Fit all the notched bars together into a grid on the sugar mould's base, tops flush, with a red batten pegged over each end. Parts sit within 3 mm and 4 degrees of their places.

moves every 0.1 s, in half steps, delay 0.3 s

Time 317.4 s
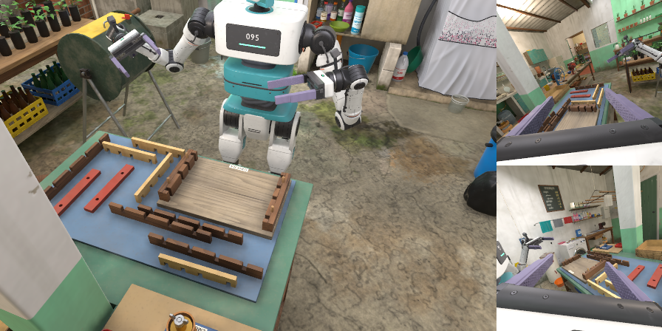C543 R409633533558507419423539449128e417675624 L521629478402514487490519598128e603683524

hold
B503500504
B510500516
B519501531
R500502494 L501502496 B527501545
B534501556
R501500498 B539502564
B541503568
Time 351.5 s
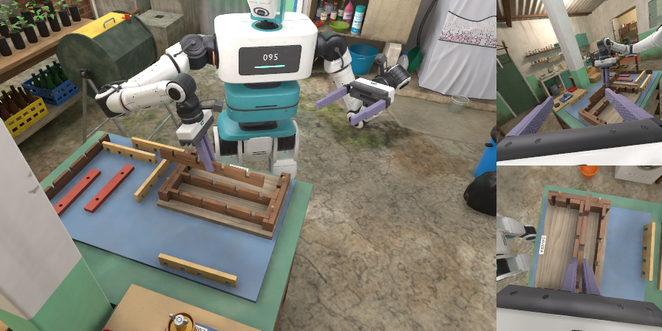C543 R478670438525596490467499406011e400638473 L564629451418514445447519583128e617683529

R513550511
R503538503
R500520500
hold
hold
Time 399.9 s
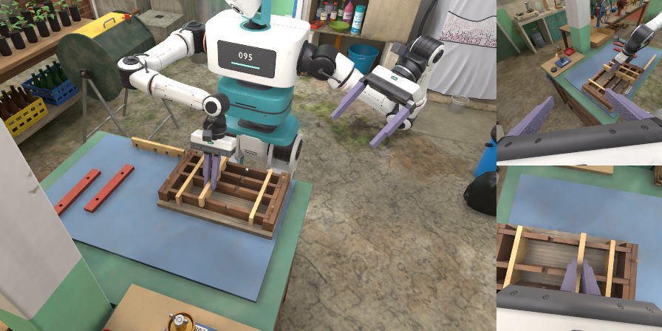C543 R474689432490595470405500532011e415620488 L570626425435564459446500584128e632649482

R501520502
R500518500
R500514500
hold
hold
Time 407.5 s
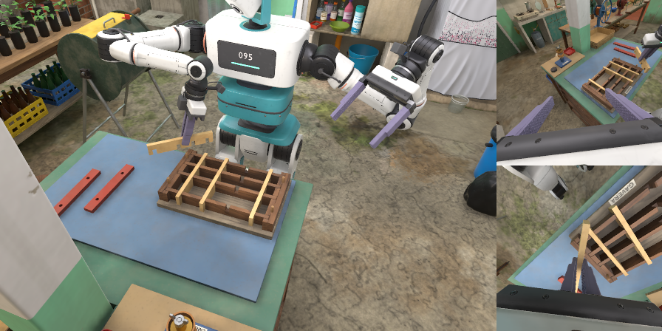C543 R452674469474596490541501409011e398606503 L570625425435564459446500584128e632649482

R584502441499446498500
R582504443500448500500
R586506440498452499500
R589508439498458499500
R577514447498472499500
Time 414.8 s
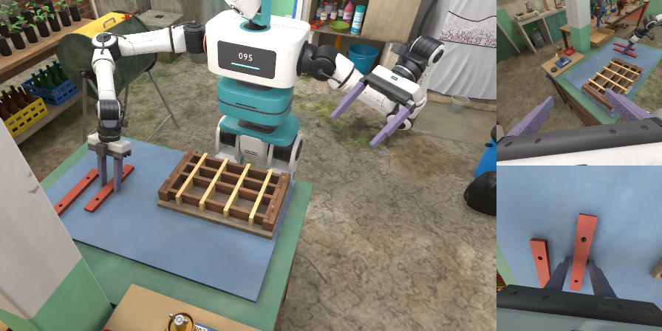C543 R388703444487594468593501463046e379622536 L570625425435564459446500584128e632649481

R500500500500500500460
hold
hold
R500500500500500500469
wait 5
R509480502
R521458503
R550446508e499474496
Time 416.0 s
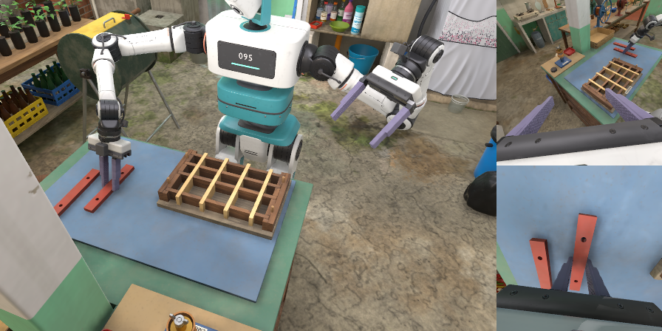C543 R388702444487594468593501463031e379622536 L570625425435564459446500584128e632649481

R580444512500498500500
R599446513
R607452515501498498500
R609456515501496498500
R612458516
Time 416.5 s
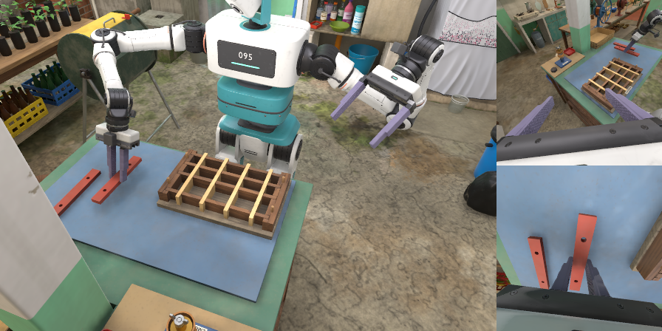C543 R399692446487594468593501464031e379617536 L570625425435564459446500584128e632649482

R612460516500496500500e526470441
R607466515
R590476513
R571490510
R541512506
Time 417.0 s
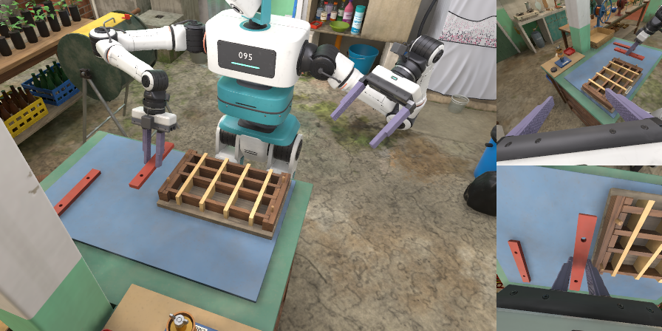C543 R427680449488594468594500466031e384611524 L570626425435564459446500584128e632649482

R515528502
R502522501
hold
hold
hold
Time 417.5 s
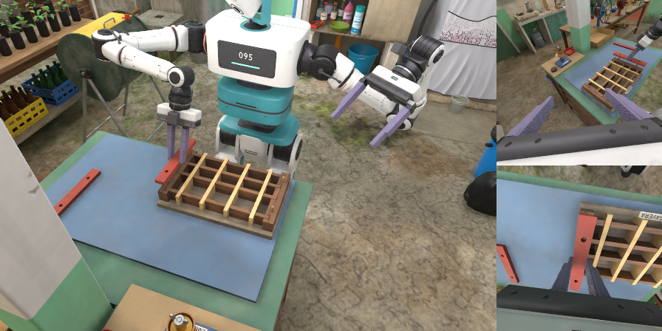C543 R446679452488594468594501467031e390610513 L570626425435564459446500584128e632649482

R499502498
R499508498500498500500
R500510500499498498500
R498510501
R498510501
R500512500
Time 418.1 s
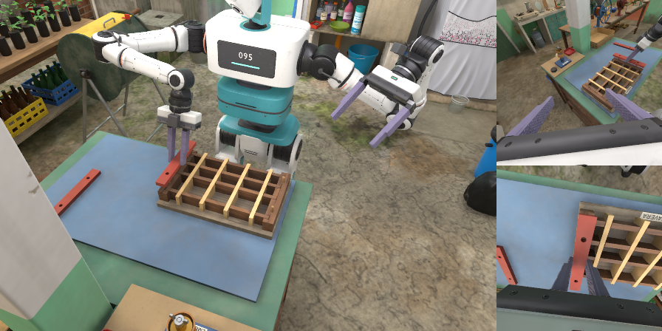C543 R446681452489594468595500468031e390611513 L570625425435564459446500584128e632649482

R500514500
R500512500
R500510500
R500510500
R500510500
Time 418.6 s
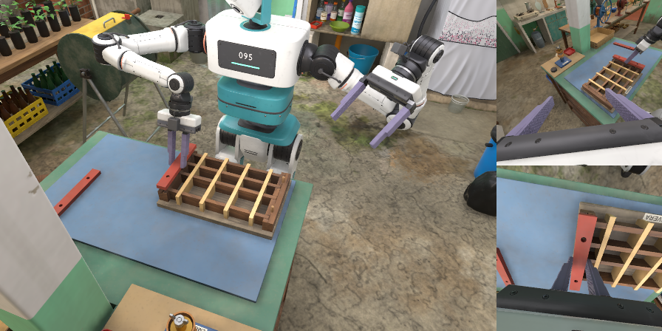C543 R446684452490594467595499468031e389613513 L570626425435564459446500584128e632649482

R500510500
R500510500
R500508500
hold
hold
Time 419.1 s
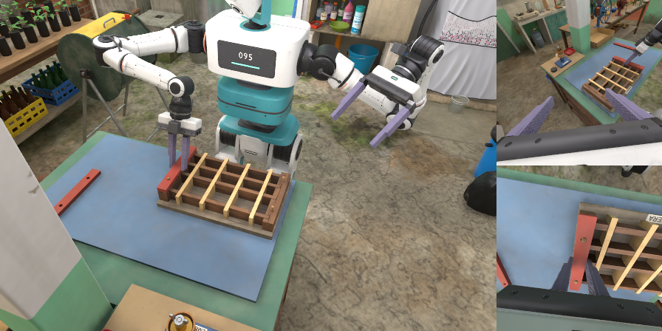C543 R446687452490594467595499468031e389614513 L570626425435564459446500584128e632649482

R500500500
hold
hold
hold
R500500500500500500510
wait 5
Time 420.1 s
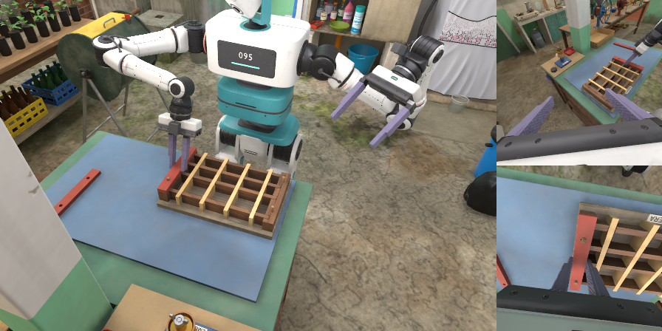C543 R446687452489594467595499468031e389614513 L570625425435564459446500584128e632649482

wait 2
R500474500
R500448500
R500440500
R500448500
R500468500
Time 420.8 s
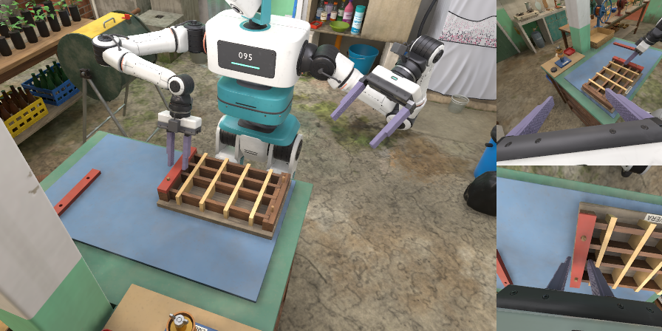C543 R446685452490594467595499468041e389613513 L570626425435564459446500584128e632649482

hold
hold
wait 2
B500500501
B500500508
B500500520
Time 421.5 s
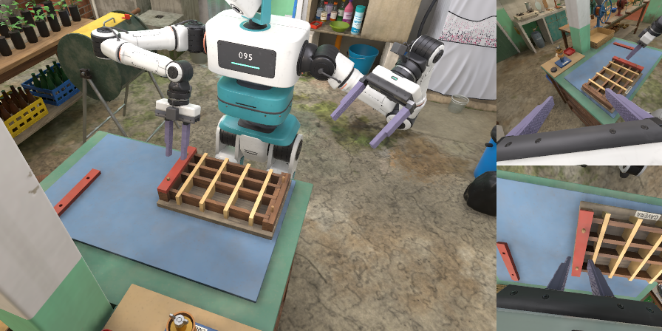C543 R446674452489594467595499468041e389608514 L570625425435564459446500584128e632649482

B500500535
L502500501 B500500548
R502500499 B500500559
L502500501 B500500566
B500500570
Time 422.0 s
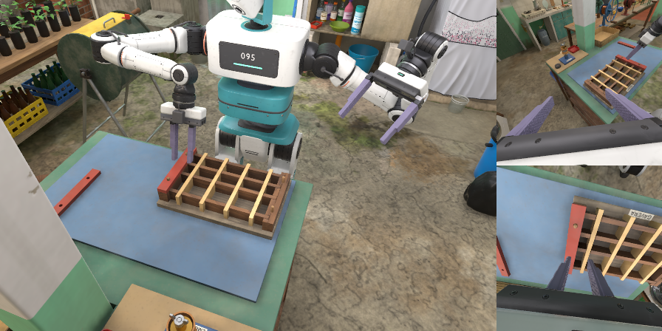C543 R453674447492594466597499475041e391608507 L579625430439564454440500580128e635649489

B500500570
B500500568
B500500563
B500500555
B500500544
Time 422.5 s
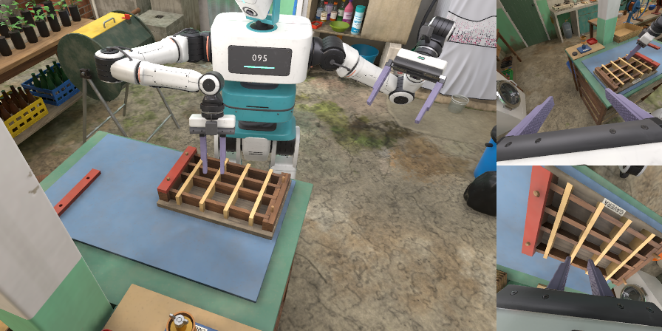C543 R477674435500594466600499498041e404608476 L604625448451564441423500564128e645649521

B500500530
L498500499 B500500516
R498500499 L497500497
hold
R498500501
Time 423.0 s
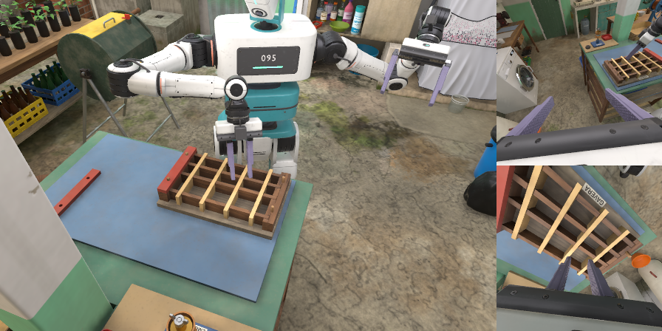C543 R500674430507594466598500518041e419608456 L621625467463564432412500547128e647649546

hold
hold
hold
R473502501500506500500
R443504503502514501505
R423506506506528500500
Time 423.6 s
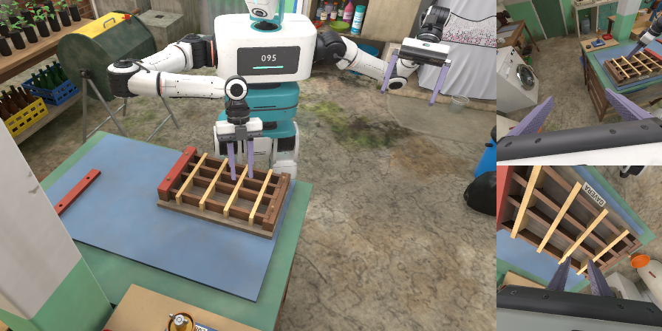C543 R499674430507594466598499518041e420608456 L621625467464564432412500547128e647649547

R415506508510544499500
R423506508512554499500
R436504507510558499500
R444504507510558499500
R450504507512558497500
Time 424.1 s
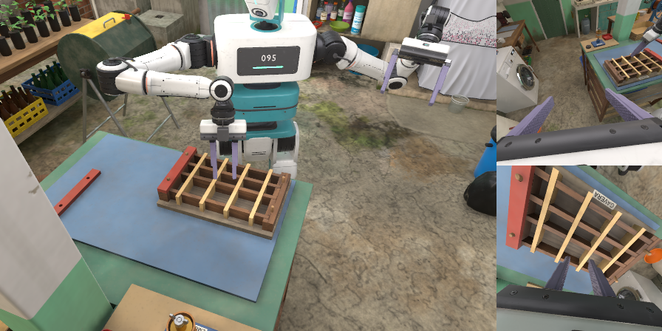C543 R484676431500595470600499497046e409610462 L621625467464564432412500547128e647649547

R454504506511558495500e480496518
R456502505509556494500
R456502505509556494500
R456504507508558492500
R456504507506558492500
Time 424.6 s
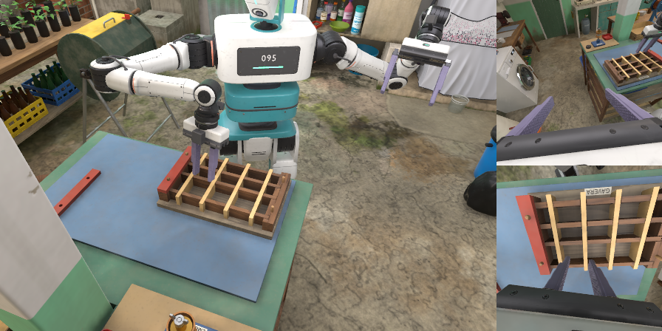C543 R470677433490598482586499449046e404610467 L621625467464564432412500547128e647649547

R456502505506556490500
R456502505506556490500
R455504504504556491500
R455504504501556489500
R455504504501558489500
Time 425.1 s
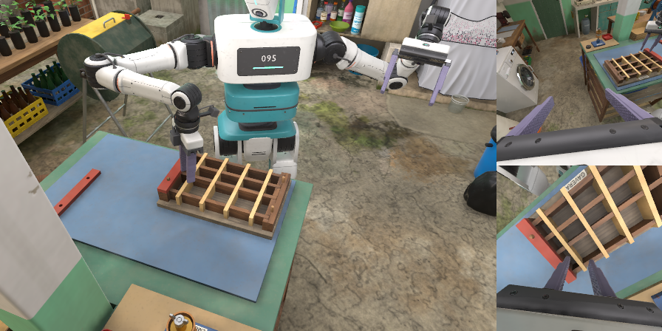C543 R456677435492600496541499409046e396612475 L621625467464564432412500547128e647649547

R453502502499558490500
R452502500497556488500
R451504501497556488500
R449504501497556490500
R448502499496556491500
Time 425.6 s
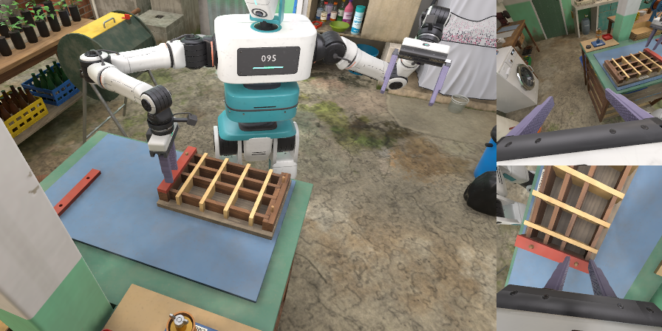C543 R443678436502600499486500401046e388615488 L621625467464564432412500547128e647649547

R446502500494558491500
R442504501492558492500
R440504499492556492500
R437504498490556494500
R435504498491556496500
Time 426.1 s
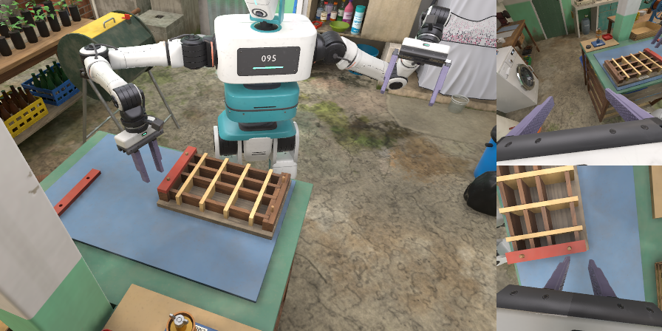C543 R429679436510599492436500423046e381617504 L621625467464564432412500547128e647649547

R432502499491556496500
R425502499489558497500e499510552 Le499500498
R419504499489558499500e500512548
R411504501487556499500e502506547
R402506503488554501500e504504545
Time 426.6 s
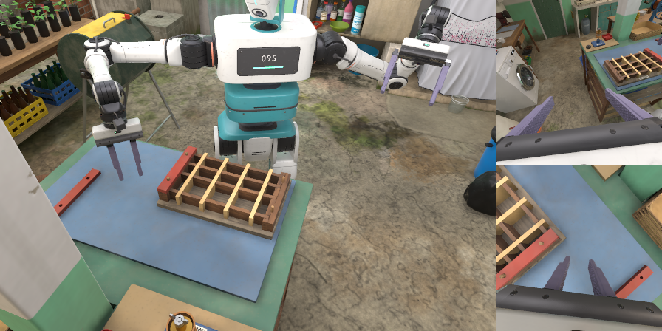C543 R411680435508597478405500468046e379618521 L621625467464564432412500547128e647649547

R393506503490550503500e504506530
R387510503494538502500e502504524
R385512503496524501500e502502516
R402516505499512502500e502504506
R429522504499504502500
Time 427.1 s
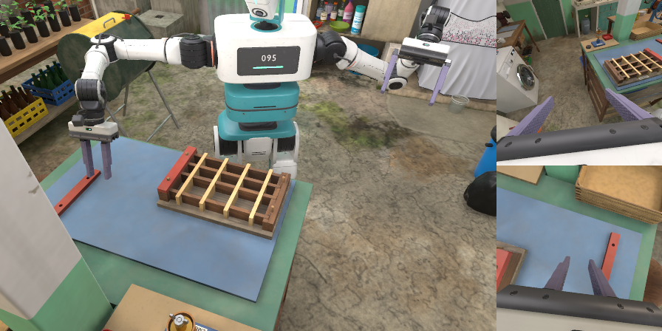C543 R385682436493594467402500521046e380621532 L621625467464564432412500547128e647649547

R461530502
R486532502
R498520499
hold
hold
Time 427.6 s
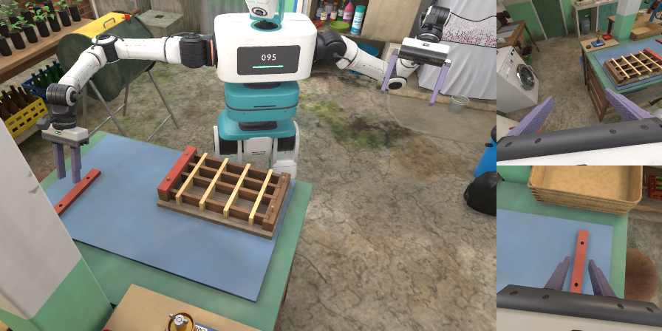C543 R362687437489593466405501533046e380621534 L621625467464564432412500547128e647649547

hold
R501524502
R501546502
R500548500
R500540500
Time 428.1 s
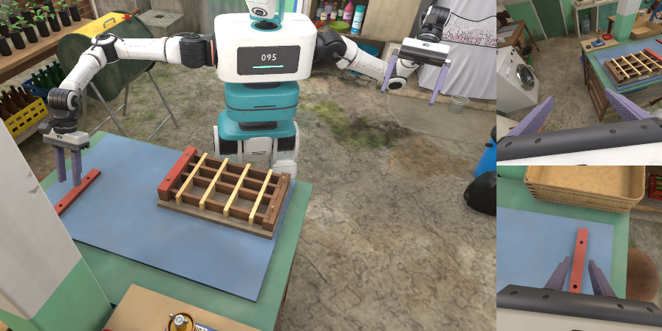C543 R362690437488593466405500532046e380621534 L621625467464564432412500547128e647649547

R500530500
R500522500
hold
R501504502
hold
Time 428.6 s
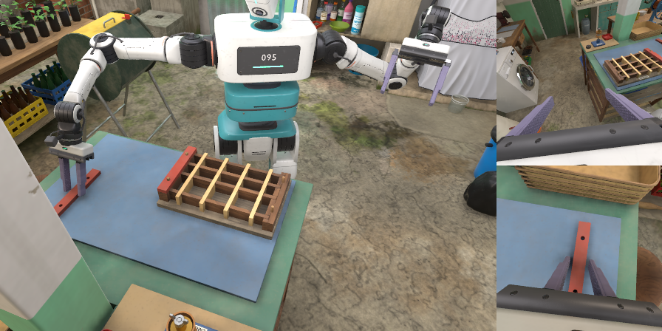C543 R362702437488593466405500532046e380620532 L621625467464564432412500547128e647649547

R500500500500502500460
R500500500500502500460
R500500500500500500460
hold
hold
R500500500500500500469
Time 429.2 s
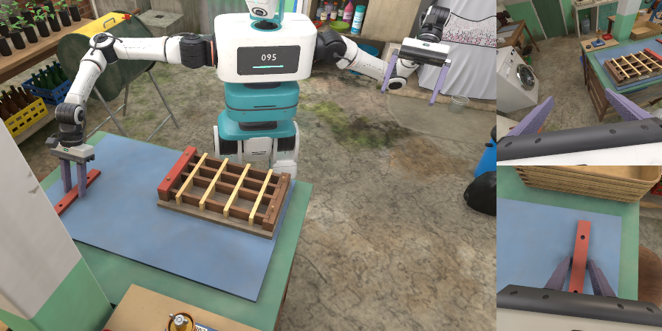C543 R362703437488593466406500533046e379620532 L621625467464564432412500547128e647649547

hold
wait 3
R502478499
R506454498
R522434498e502506514
R545424496e501506512
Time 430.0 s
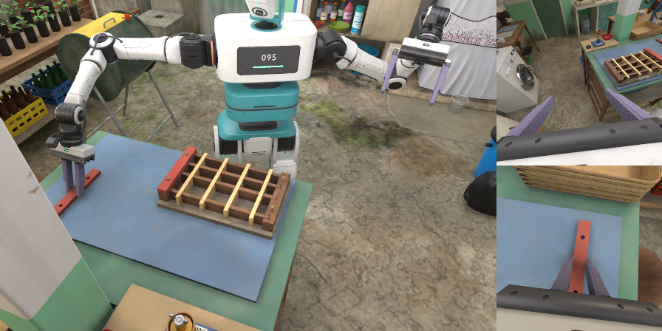C543 R362703437488593466406500533031e380620532 L621625467464564432412500547128e647649547

R575434493e501504502
R597452491
R609472490
R614486493
R615490490
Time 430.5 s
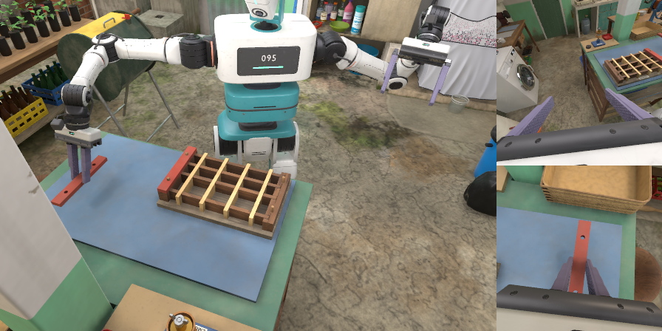C543 R375685436488593466406500533031e380621534 L621625467464564432412500547128e647649547

R615492490
R613494491
R614494493
R615492490
R615492490
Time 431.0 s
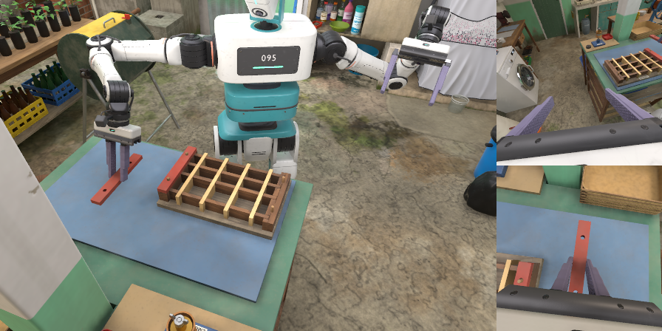C543 R406681434488593466406500533031e379619525 L621625467464564432412500547128e647649547

R615494490
R613494491e538484393 Le500502500
R613492491e548480390
R615490490e564482388
R616494492e571484394
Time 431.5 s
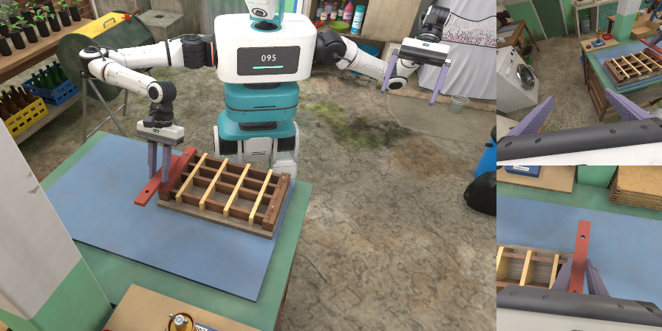C543 R438679431488593466406500533031e383617499 L621625467464564432412500547128e647649547

R613492491499498498500
R615492490
R616492492
R616492492
R615492490e609486442
